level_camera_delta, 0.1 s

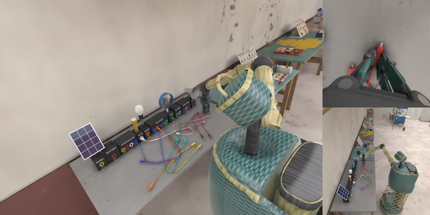R 273 956 1398, 0 100 0, 74 0 -67, 14. Base. Camera 976, -7 52 85, 99 14 0

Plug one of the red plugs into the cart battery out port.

R500500500500500500486 B500500500
